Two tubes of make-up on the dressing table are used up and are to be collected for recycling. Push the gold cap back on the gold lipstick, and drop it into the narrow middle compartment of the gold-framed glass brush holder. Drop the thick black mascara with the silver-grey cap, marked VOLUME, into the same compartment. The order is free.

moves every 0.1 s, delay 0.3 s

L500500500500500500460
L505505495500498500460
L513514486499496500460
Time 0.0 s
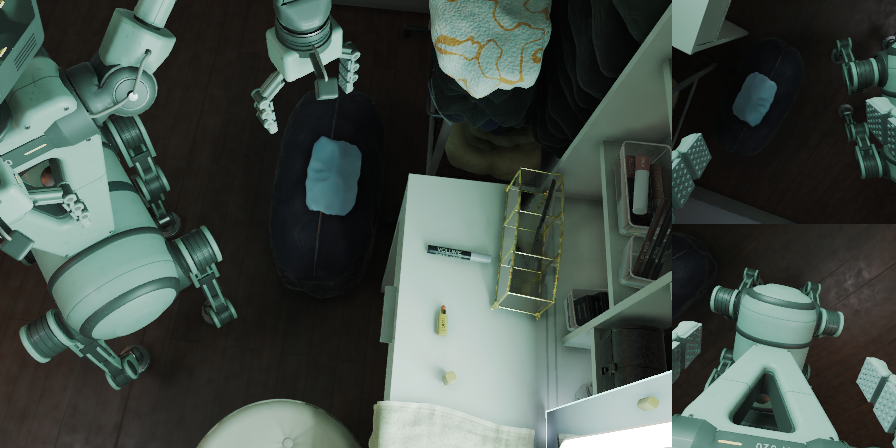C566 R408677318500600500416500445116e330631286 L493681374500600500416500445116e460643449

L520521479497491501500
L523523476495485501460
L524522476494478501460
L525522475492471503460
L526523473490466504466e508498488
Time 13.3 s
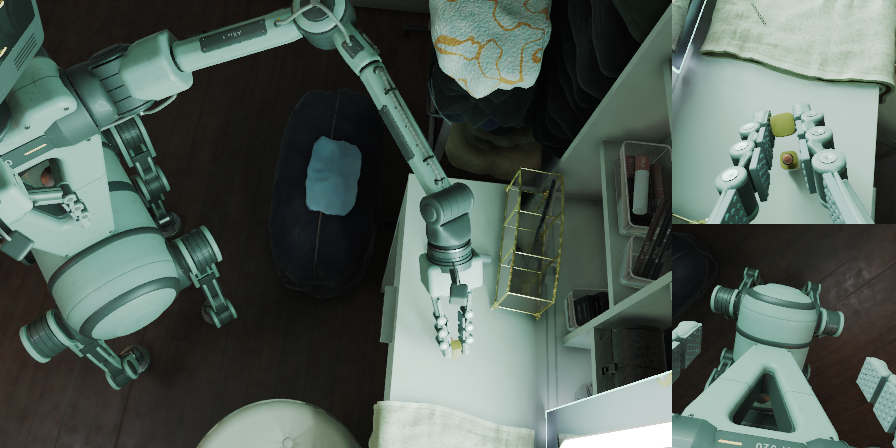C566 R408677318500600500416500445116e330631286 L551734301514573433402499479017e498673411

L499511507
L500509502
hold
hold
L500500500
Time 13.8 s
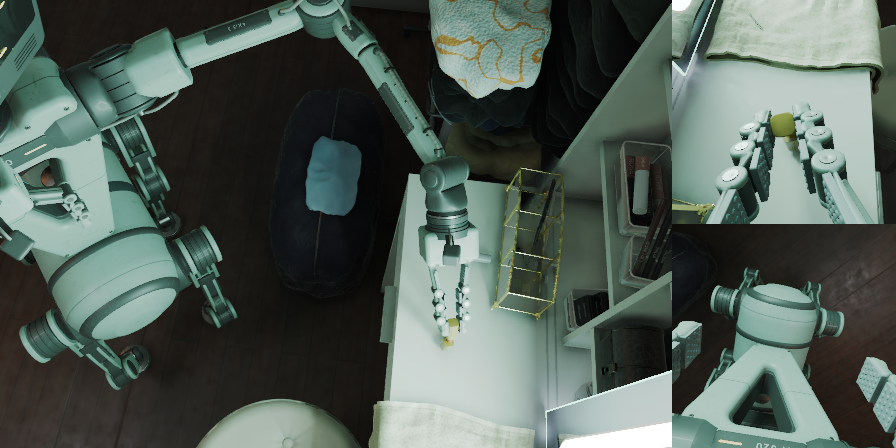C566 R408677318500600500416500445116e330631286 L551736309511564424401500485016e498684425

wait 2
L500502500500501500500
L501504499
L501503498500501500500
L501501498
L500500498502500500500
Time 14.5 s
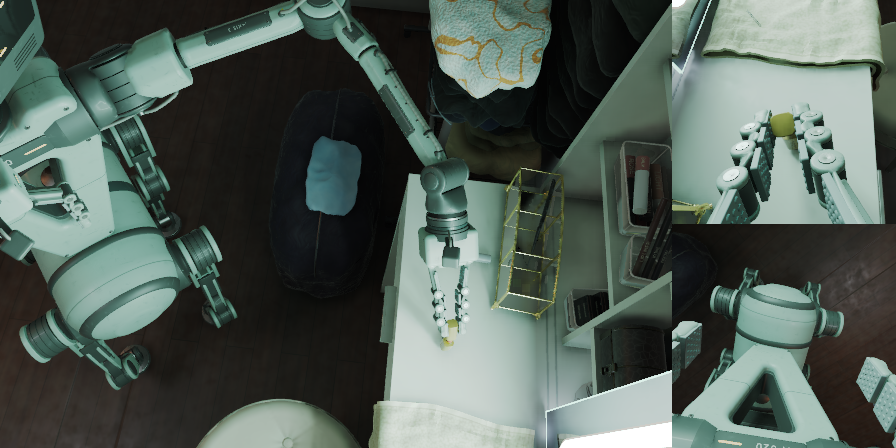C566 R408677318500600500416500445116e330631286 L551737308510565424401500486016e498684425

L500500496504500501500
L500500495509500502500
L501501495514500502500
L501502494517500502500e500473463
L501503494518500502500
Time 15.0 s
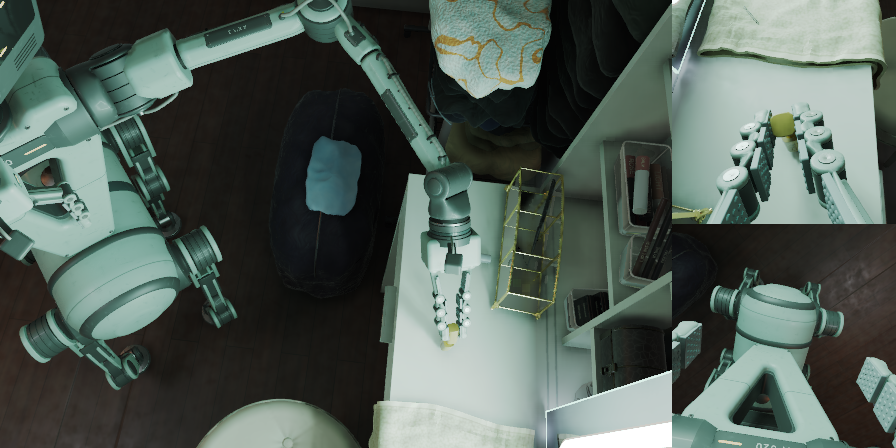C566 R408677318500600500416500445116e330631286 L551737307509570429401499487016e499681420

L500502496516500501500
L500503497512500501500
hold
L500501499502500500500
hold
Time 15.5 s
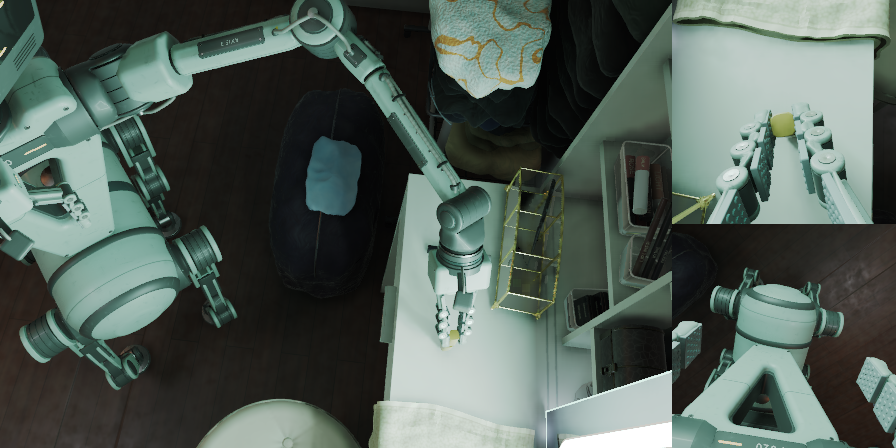C566 R408677318500600500416500445116e330631286 L551739304506588452401500487016e498670401

L500500500
hold
hold
L500505500
L500511500
L499514501
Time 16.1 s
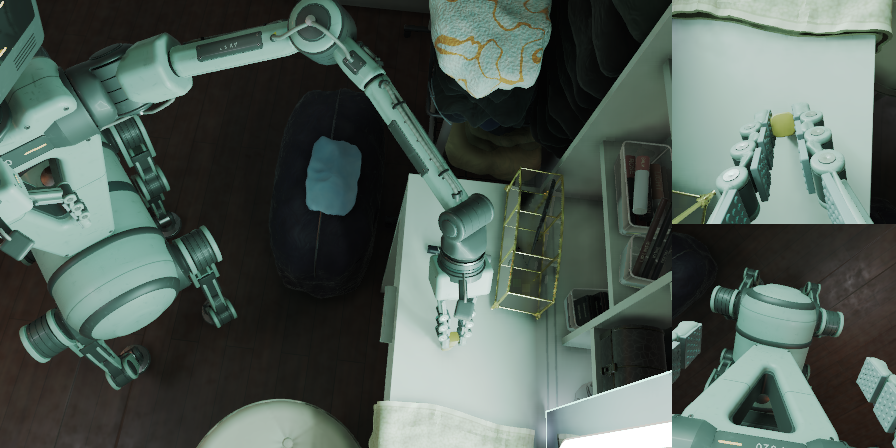C566 R408677318500600500416500445116e330631286 L551739304506589454401500487016e498669400

L498512502
L497515503
L497519503
hold
hold
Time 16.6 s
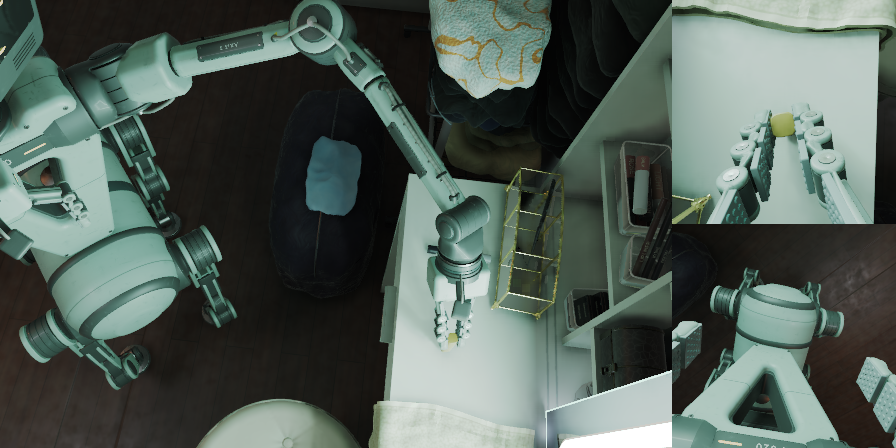C566 R407677318500600500416500445116e330631286 L551742304507588452401501487016e498671401

L500510501
L501500500
L501486500502500502500
L501470500
L501457501501496500500
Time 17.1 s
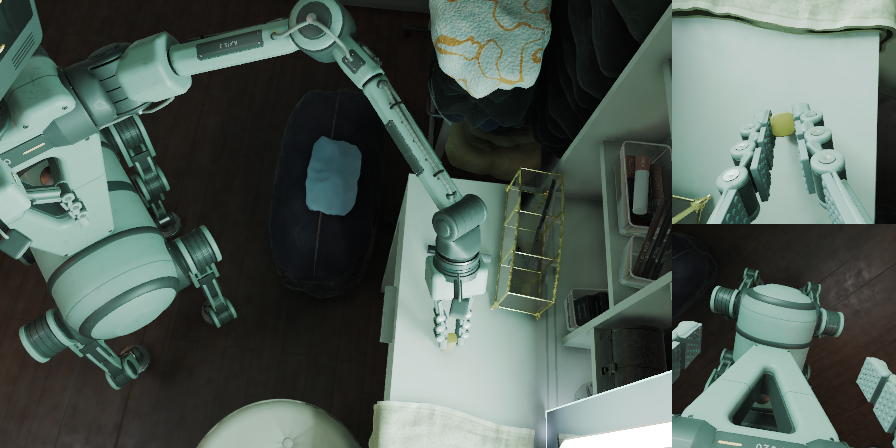C566 R408677318500600500416500445116e330631286 L551742304507588452401500487016e498671400

L502455502503492501500
L505456505504487502500
L508458509505482502500e486473491
L513459515506478501500
L517459521506475500500
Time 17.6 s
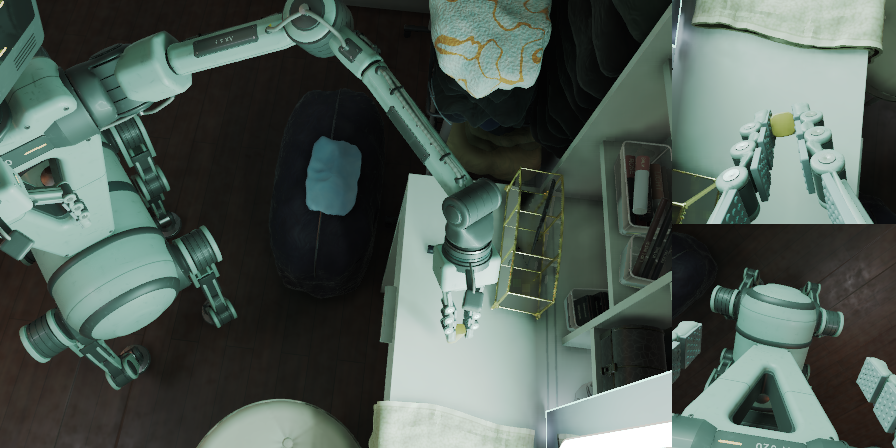C566 R408677318500600500416500445116e330631286 L552723305509590456402499478016e495662399

L522466527505474500500e492486495
L527474532504473499500e496494497
L531485536504473498500
L532493538503473497500
L532500538502473496500
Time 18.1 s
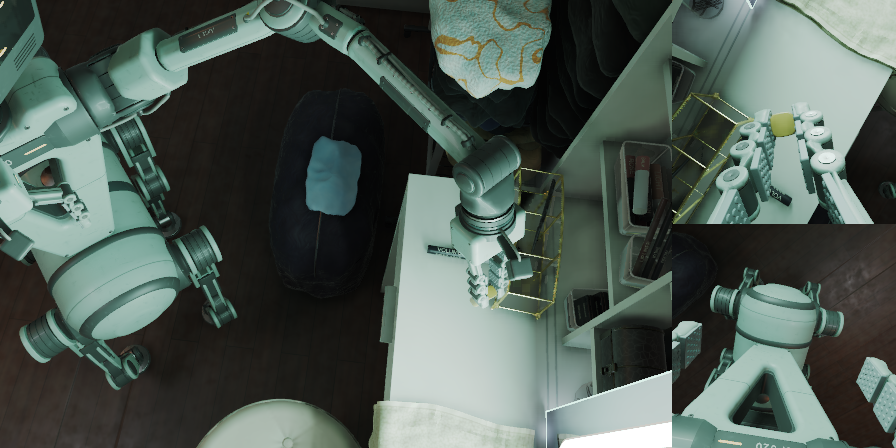C566 R408677318500600500416500445116e330631286 L560703315522593471418501442016e489652396

L532507538501474496500
L529512534501478496500
L525515530501482495500
L521516525501487496500
L518516521500492498500
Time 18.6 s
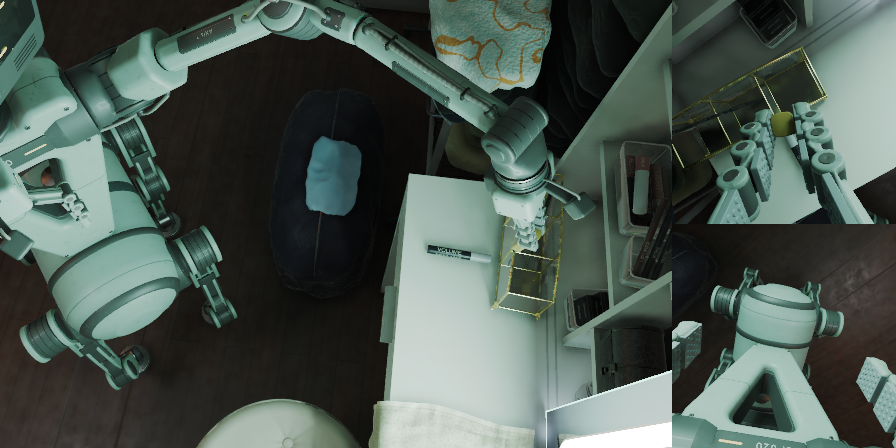C566 R408677318500600500416500445116e330631286 L579701337538592491462507408016e490653395

L514514517500496499500
L510511513500498499500
L505506507
hold
hold
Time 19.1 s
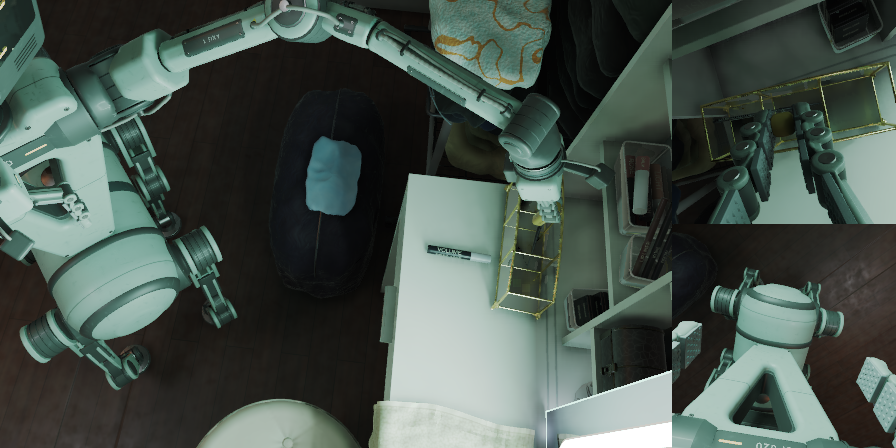C566 R408677318500600500416500445116e330631286 L589709349543590499479509403016e492657398

hold
hold
L500515501500500499500
L499530502500500498500e501501510
L499537503e502504510
L499533503e503506507
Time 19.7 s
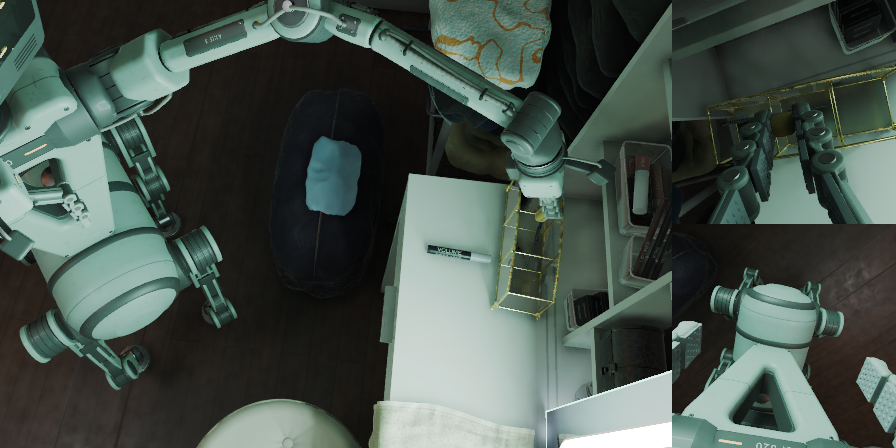C566 R408677318500600500416500445116e330631286 L589711350544590499480509403016e492657399

L499528503
L499522502
L499516502
L499511501
L500505501
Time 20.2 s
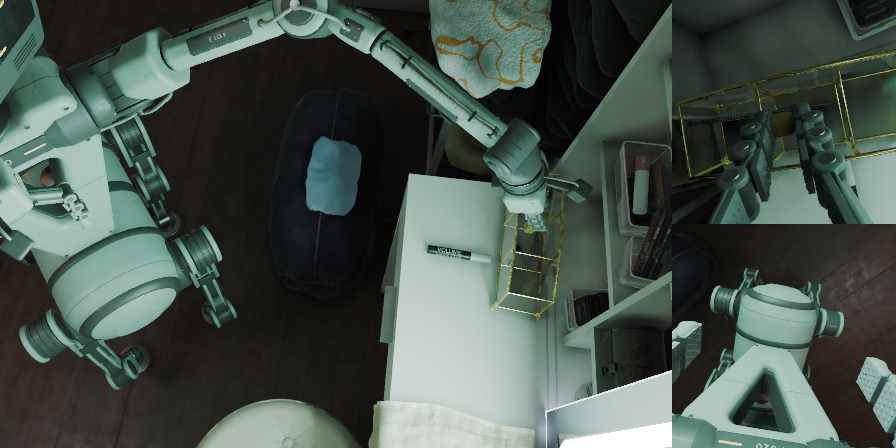C566 R408677318500600500416500445116e330631286 L589727352545589500480510403016e494660402

hold
L500500500
hold
L500500500500500500510
hold
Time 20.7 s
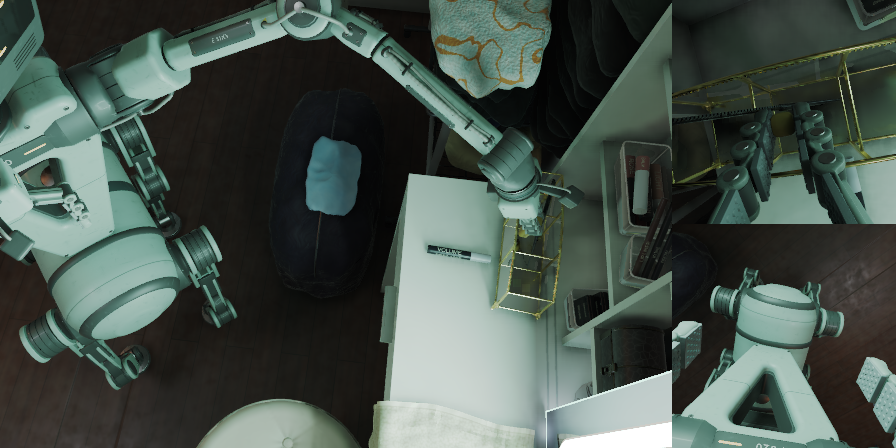C566 R408677318500600500416500445116e330631286 L589732352545589499480510403016e494661402

hold
hold
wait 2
L500497499
L500486498
L498475497
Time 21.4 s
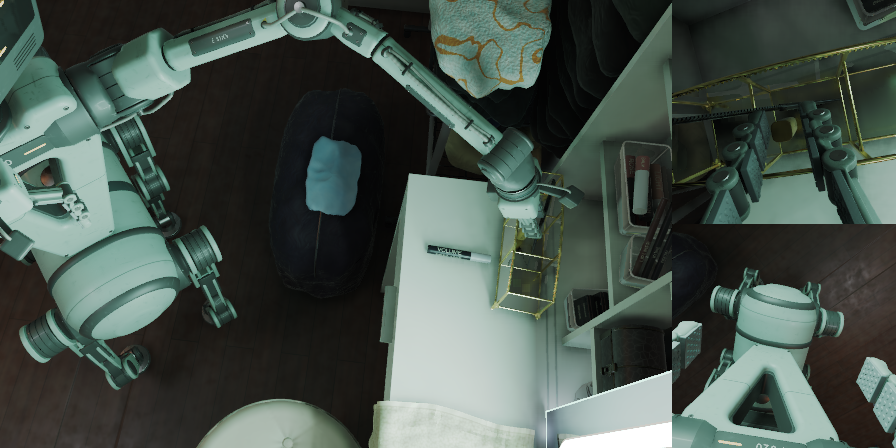C566 R408677318500600500416500445116e330631286 L589732352545589499480510403026e494661402

L486473496499500500500
L472480495499500501500
L462495495498499502500e487481519
L456510496498499503510
L455520497498499504500
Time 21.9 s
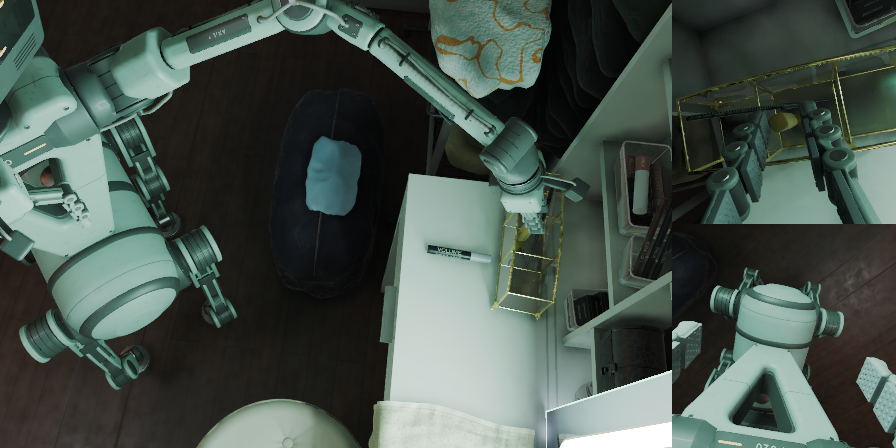C566 R408677318500600500416500445116e330631286 L585723351545589499480509402026e491655406

L457525498497498504500
L461527498497498504500
L466528498498499504500
L473528498499499503500e499499503
L480526499499499503500
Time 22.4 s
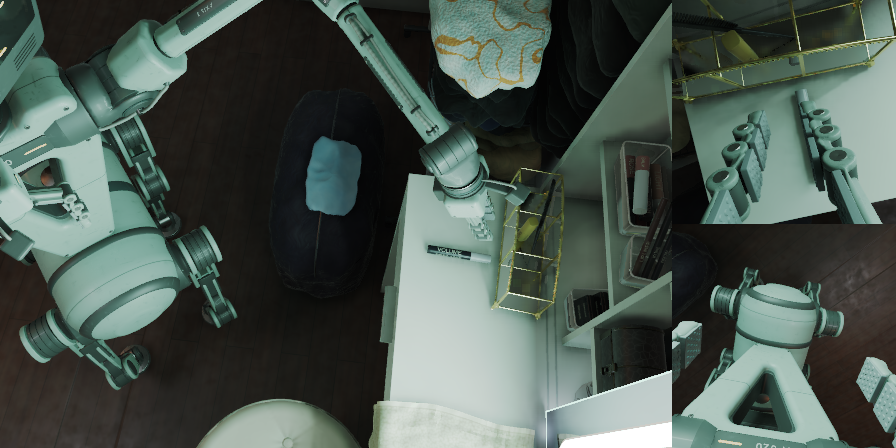C566 R408677318500600500416500445116e330631286 L561730349541591495482503402027e486650417

L487523499499500502500
L493520500
L497512501
L499504500
hold
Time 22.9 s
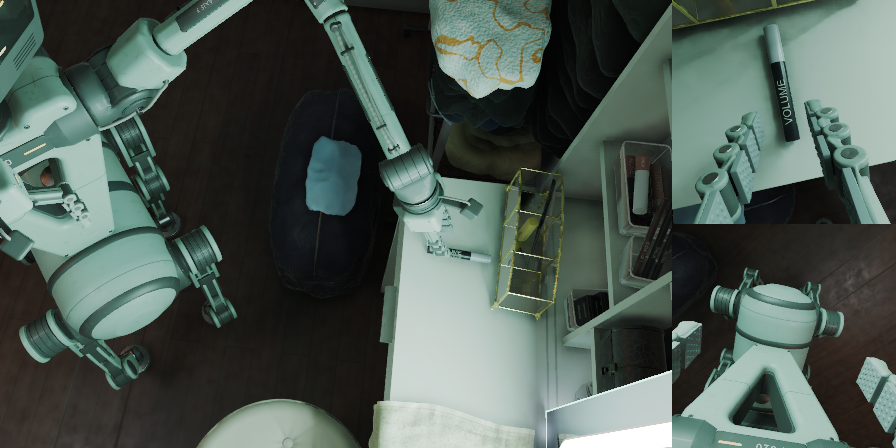C566 R408677318500600500416500445116e330631286 L550744348537593494483500401036e487651417

hold
L500509500
L500518500e503504493
L500519500e503503493
L500513500
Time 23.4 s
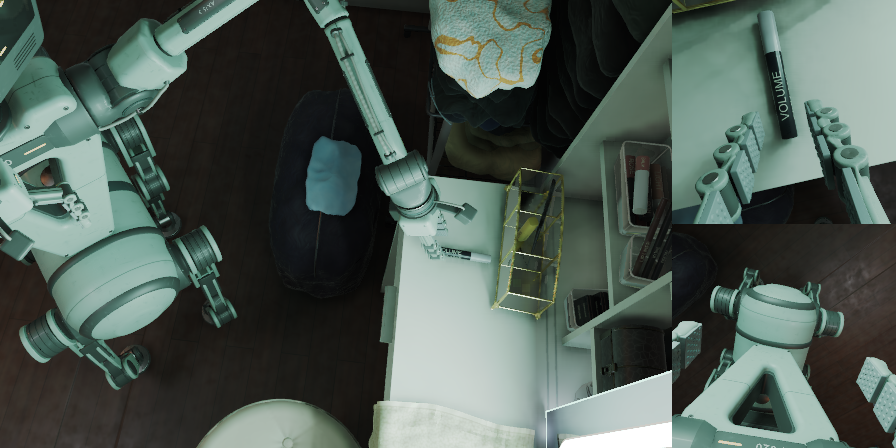C566 R408677318500600500416500445116e330631286 L549747348537593494483500401036e487652417

L500506500
hold
hold
L499499500500500500473
hold
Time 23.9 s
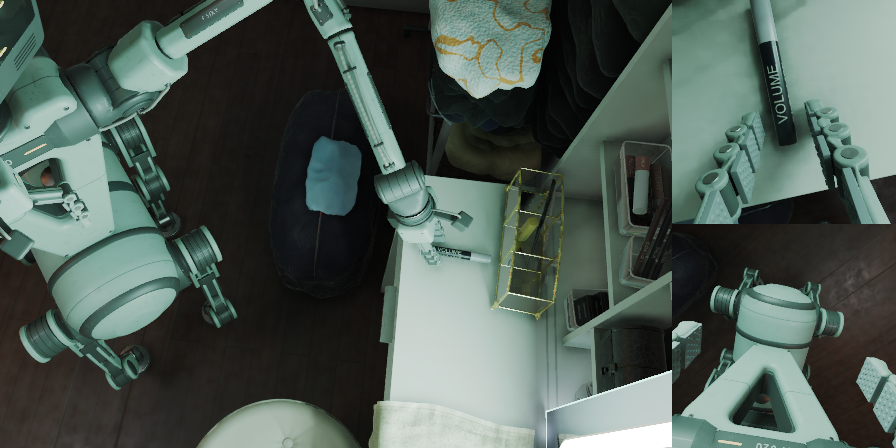C566 R408677318500600500416500445116e330631286 L549754348537593494483500401036e489653414

L500500500
hold
hold
hold
hold
hold
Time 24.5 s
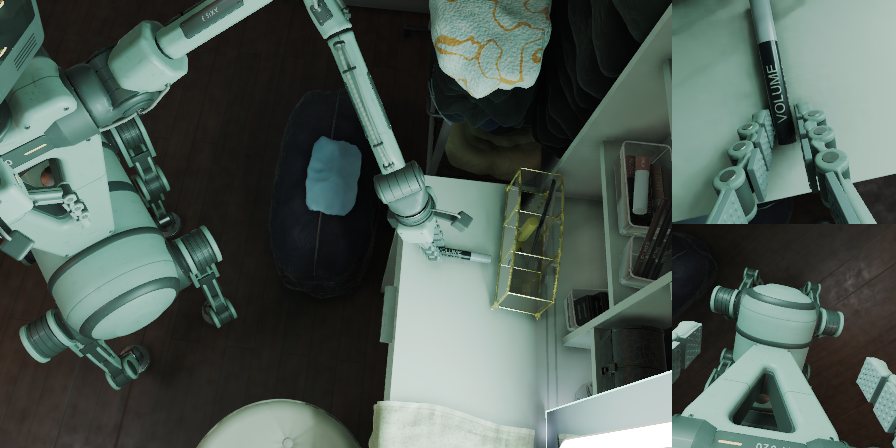C566 R408677318500600500416500445116e330631286 L549753348537593494483500401015e489653414

L500488500502503499504
L500477500504508497500
L500474500508514495500
L501478500512519493500
L502479499517524491500
L502479499521529490500e493489493
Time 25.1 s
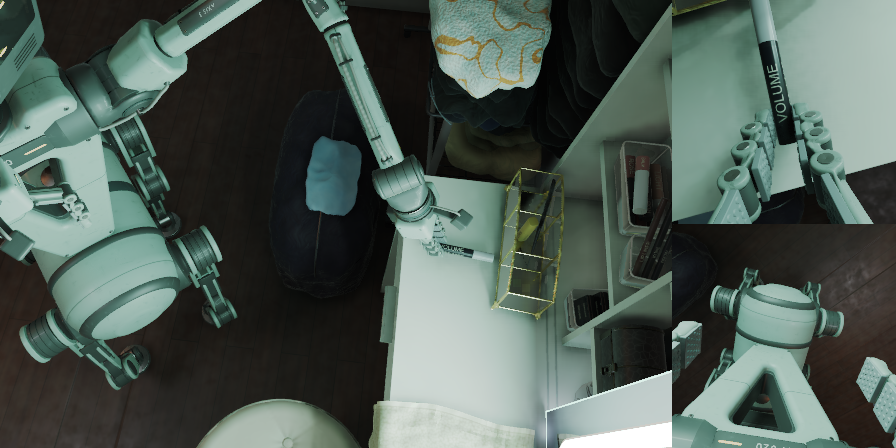C566 R408677318500600500416500445116e330631286 L549746348540592495471507404015e486650416

L502479499523531491500e496494496
L503480499525530491500e500500500
L504480499526530491500e499498496
L504480499527529492500e500499496
L504479499529528493500e501500495
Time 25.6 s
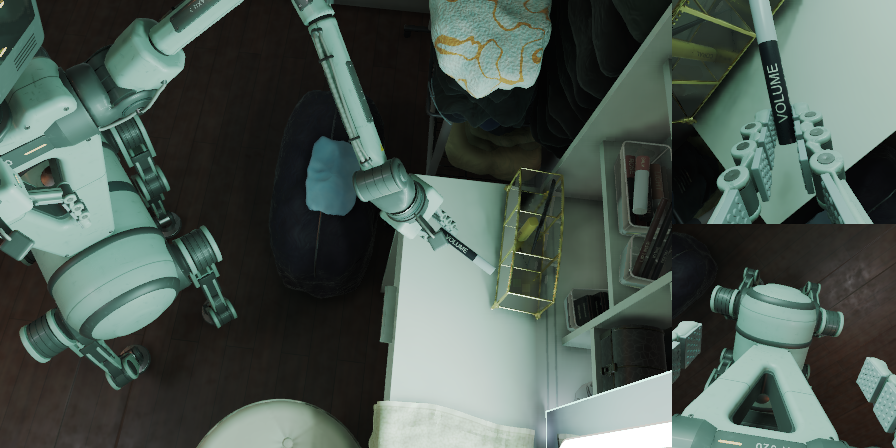C566 R408677318500600500416500445116e330631286 L550735348553585504436543436015e483646414

L505480499530526494500e501500493
L506481499531525495500e502501493
L507481499532525495500e505505495
L508481498533524496500e503503493
L509482498534522497500e503502491
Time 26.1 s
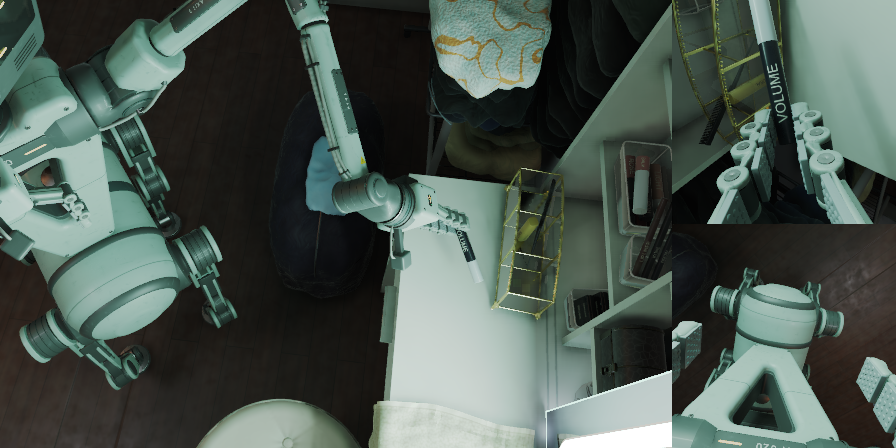C566 R408677318500600500416500445116e330631286 L553723347570570515428568515015e484646411

L510481498535521498500e505505492
L510482499536519498500e503503490
L511483499535517499500e503502489
L512483497532515500500e504504491
L513485498527512500500e504504494
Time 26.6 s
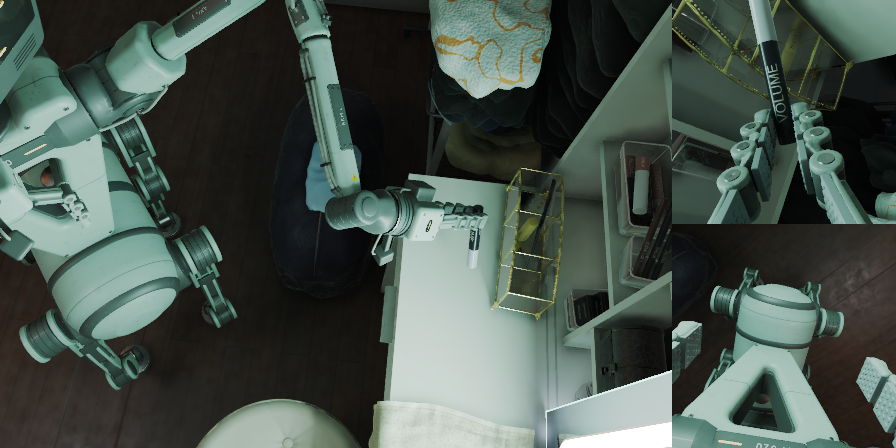C566 R408677318500600500416500445116e330631286 L558713346581553525451539578015e486648407

L516485499520509500500e500501493
L524482497513505500500e503504495
L532480496506502500500e507510496
L535486496502501500500e507510493
L534494496
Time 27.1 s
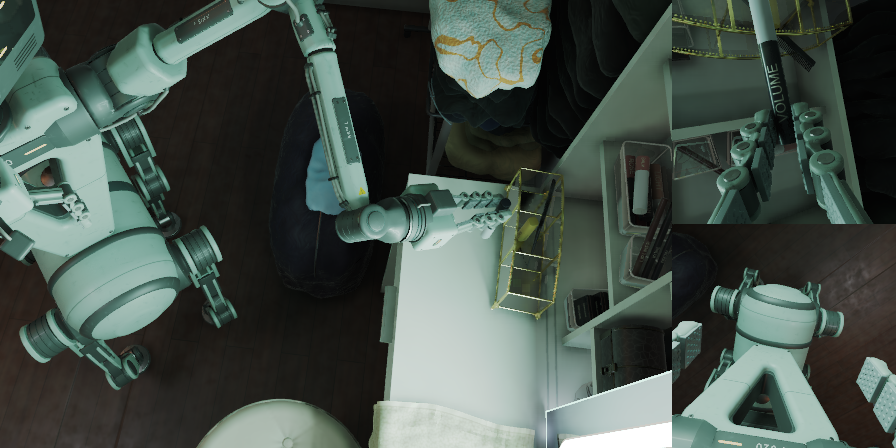C566 R408677318500600500416500445116e330631286 L567703345586541530468498595015e488650402

L528501496
L521505497
L511504498
L503502499
hold
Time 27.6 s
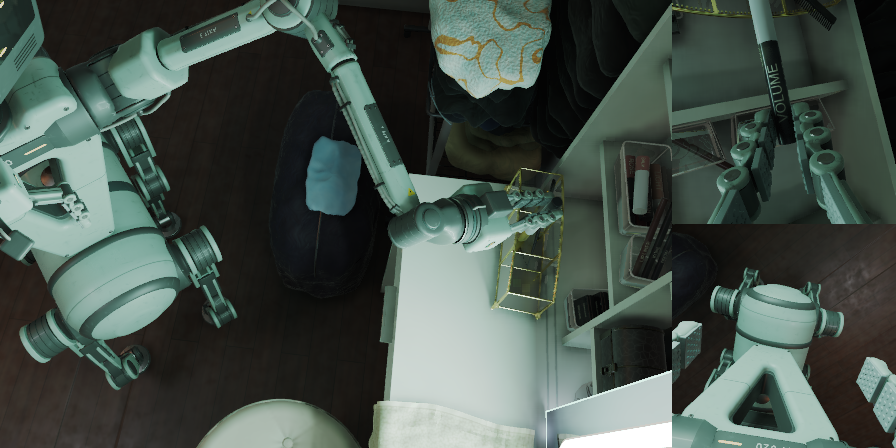C566 R408677318500600500416500445116e330631286 L582700343586541530468496595015e490654398

hold
L499513500
L498526501500500499500
L499533501
L499533501
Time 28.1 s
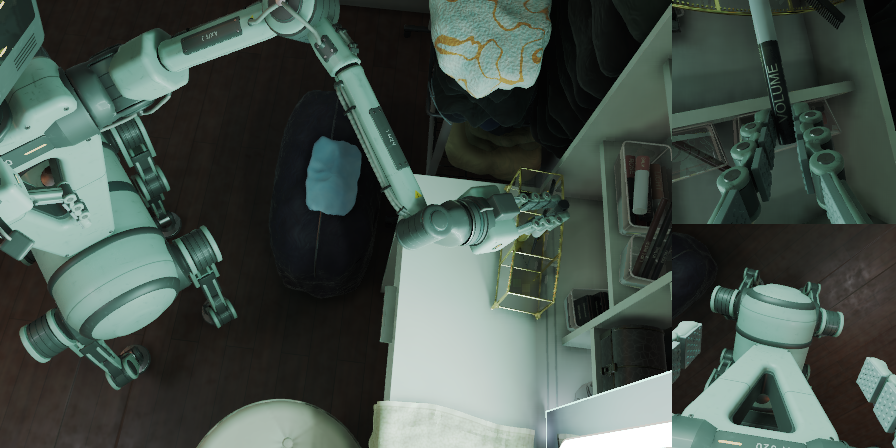C566 R408677318500600500416500445116e330631286 L584703343586541530469497595015e491655396

L498530501
L498526501
L499521500
L500517500
L500512500
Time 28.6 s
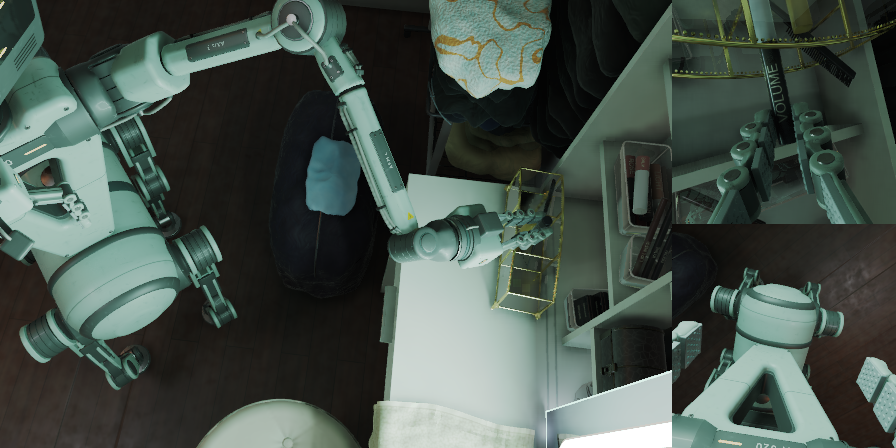C566 R408677318500600500416500445116e330631286 L583720343587540530469497595015e494660394

L499508501
L499504500
hold
L500500500
hold
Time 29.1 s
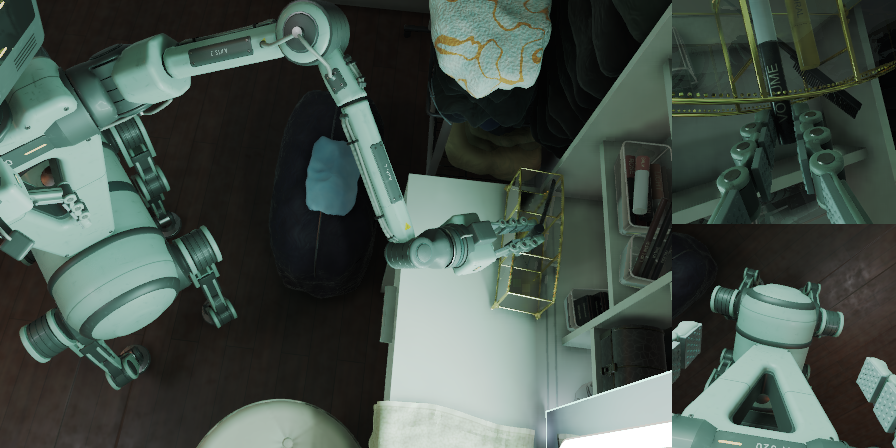C566 R408677318500600500416500445116e330631286 L583726343587540530469497595015e495663392

L500500500500500500510
L500500500500500500509
hold
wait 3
L500498500
L501489499
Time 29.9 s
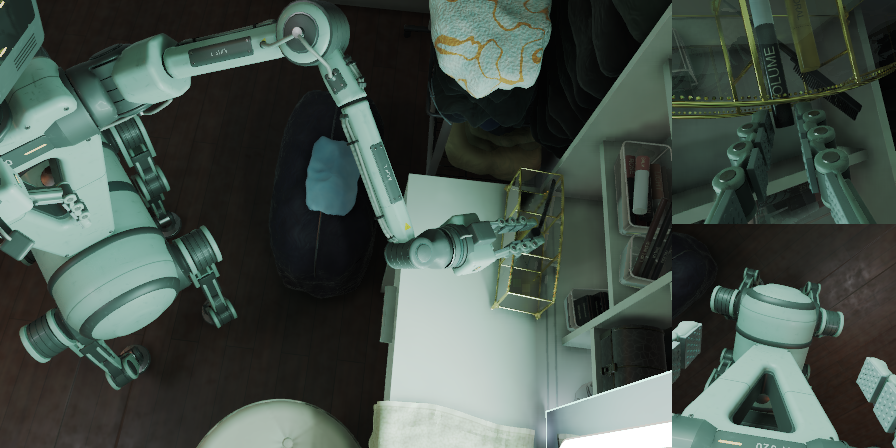C566 R408677318500600500416500445116e330631286 L583726343587540530469497595024e495663392

L500479499
L493471500
L486469502500500500540
L478475503500500500540
L473483504500500500540
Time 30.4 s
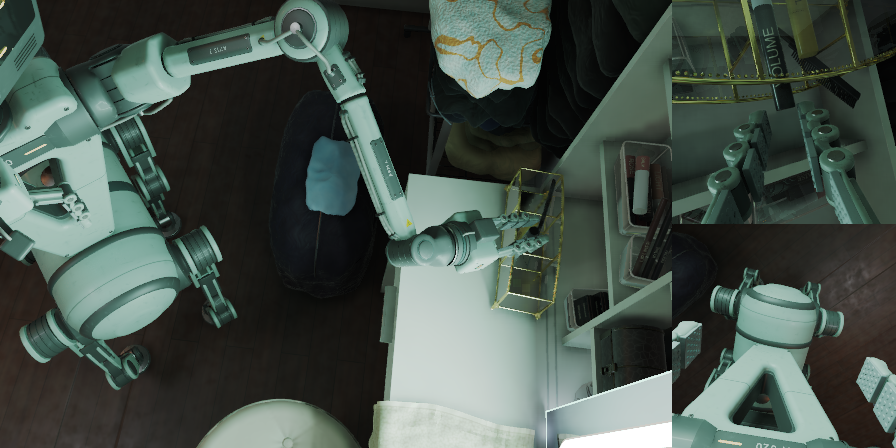C566 R408677318500600500416500445116e330631286 L583720343587540529469497595024e493659395

L473488504501500500540
L476490503501499500536
L480491502
L485493502
L491496502
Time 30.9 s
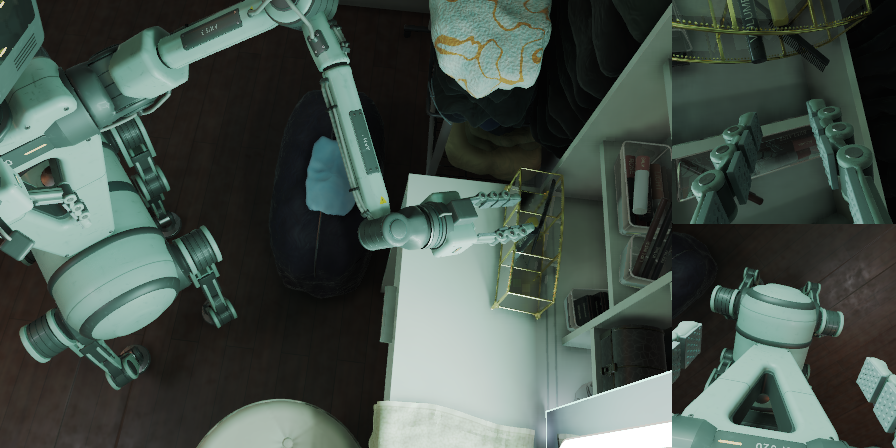C566 R408677318500600500416500445116e330631286 L570709345587540529470497595053e489652402

hold
L500500500500500500500
hold
hold
hold
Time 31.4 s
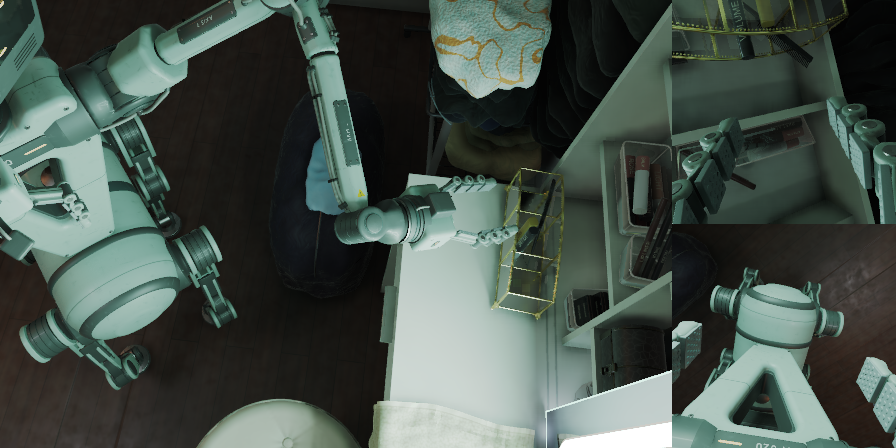C566 R408677318500600500416500445116e330631286 L564706346587540530469496595070e488651404

hold
hold
hold
hold
hold
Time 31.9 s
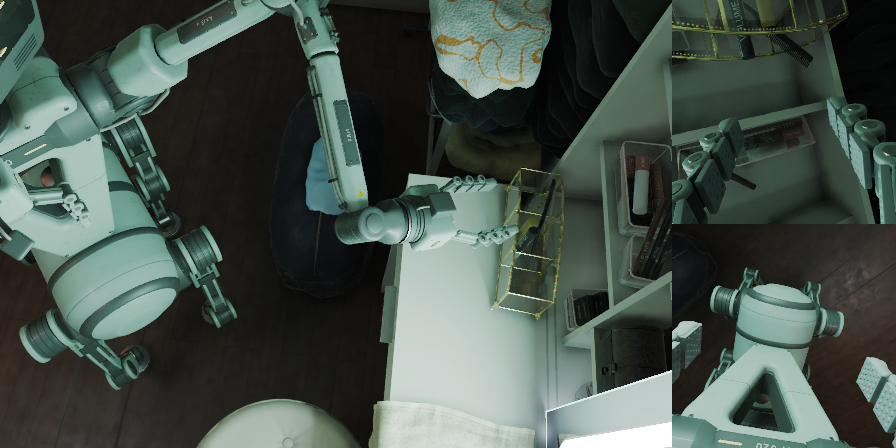C566 R408677318500600500416500445116e330631286 L564706346587540530469497595070e488651404

hold
hold
hold
hold
hold
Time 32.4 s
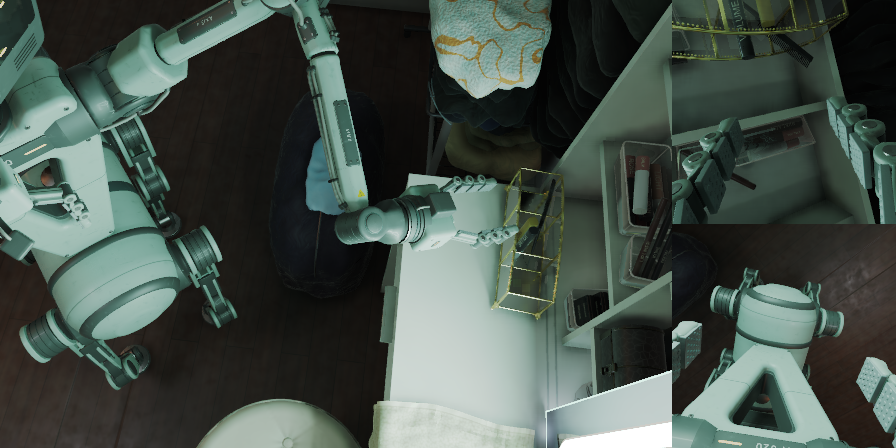C566 R408677318500600500416500445116e330631286 L564706346587540530469497595070e488651404

done
